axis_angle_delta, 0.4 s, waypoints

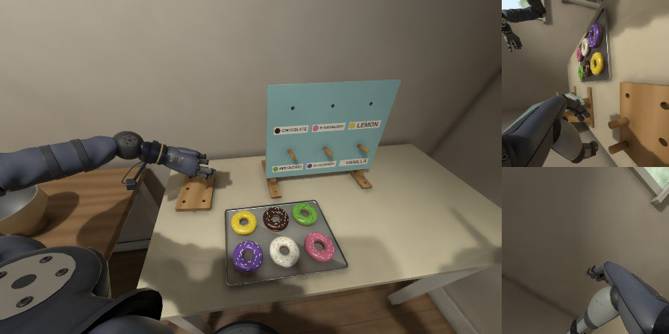R 472 -428 472, 100 2 -1, 2 -100 -3, 96, tips 15 -12 123, 21 106 124, 4 106 125, -13 107 122, -28 104 102. L 468 365 119, 73 -3 -69, 7 100 2, 45, tips 15 -16 124, 23 -77 126, 7 -77 126, -10 -40 66, -21 -39 60. Head 24 42. Camera 126 34 533, 68 30 -67, 41 -91 0

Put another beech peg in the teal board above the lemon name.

right position: 0.1 0.0 0.0; rotation: 0.03 0.03 -1.00 0.7
left position: -0.3 0.7 -2.2; rotation: -0.67 0.69 0.26 1.7; gripper: 4.6; thumb: 0.0 0.0 0.0; index: 0.0 0.0 0.0; little: 0.1 0.0 -0.1
head: -0.2 0.0
